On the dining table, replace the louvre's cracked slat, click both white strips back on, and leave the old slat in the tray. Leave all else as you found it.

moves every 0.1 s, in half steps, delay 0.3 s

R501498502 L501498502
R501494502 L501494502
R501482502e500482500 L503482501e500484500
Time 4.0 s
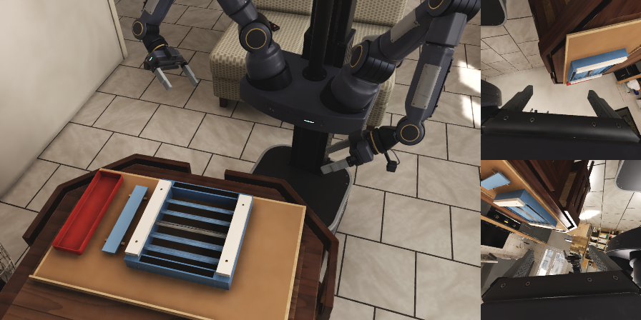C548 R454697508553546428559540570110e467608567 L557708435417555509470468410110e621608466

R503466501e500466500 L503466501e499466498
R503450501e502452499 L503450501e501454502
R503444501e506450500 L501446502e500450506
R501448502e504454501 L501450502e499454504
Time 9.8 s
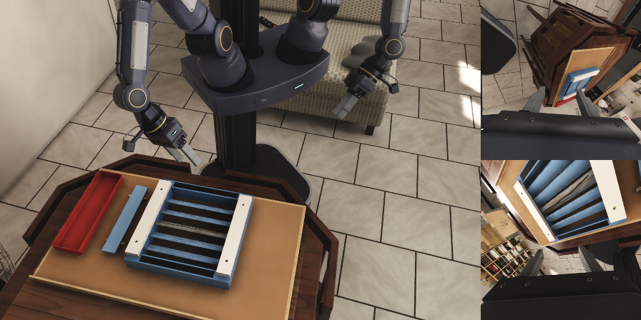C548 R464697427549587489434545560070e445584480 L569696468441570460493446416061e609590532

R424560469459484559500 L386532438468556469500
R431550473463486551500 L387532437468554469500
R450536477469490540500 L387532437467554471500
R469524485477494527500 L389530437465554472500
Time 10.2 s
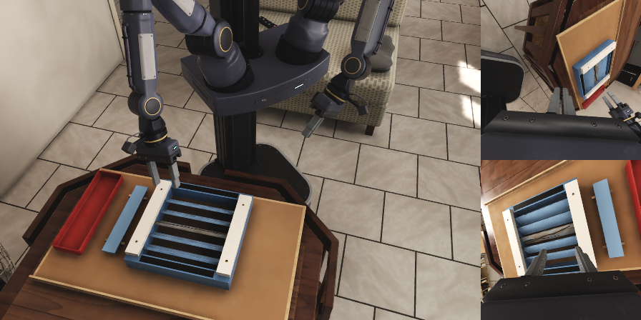C548 R446713418508592461410523536056e440589475 L542704454447580471441441444000e595594512

R485512494488496515500 L389530435464552474500
L389530435462552475500
L386530433461552478500
L384530432461552478500
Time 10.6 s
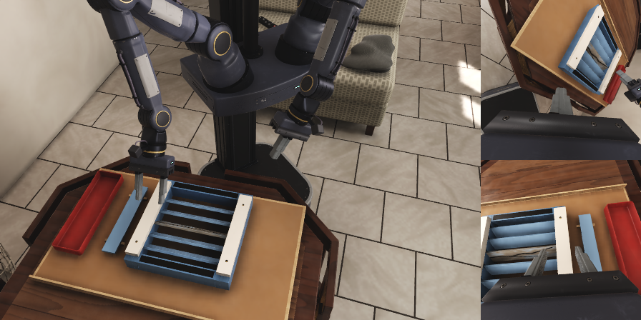C548 R435721413486580442403502526056e428601469 L518711440454584472415449487000e573601498

L388528433461548480500
L384530432460550482500
L391528436461546484500
L399524440463542485500
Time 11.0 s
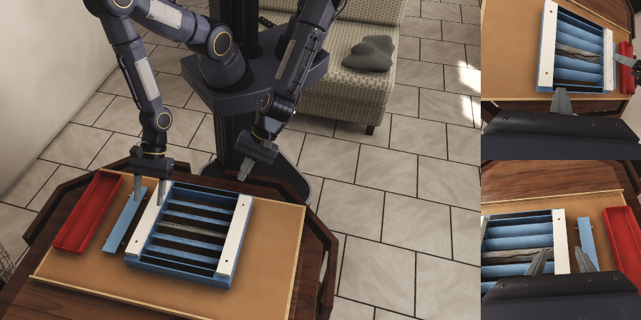C548 R434722412485579441403500525056e427602469 L498717428456584467411464526000e552612490

L420516453471534489500
L447512468480524492500
L475504483489512498500
L494500494
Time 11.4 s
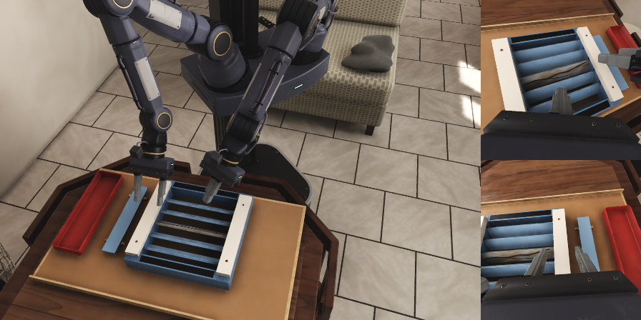C548 R434722412485579441403500525056e427602469 L474724414455580460423488563000e535630487

hold
hold
hold
hold
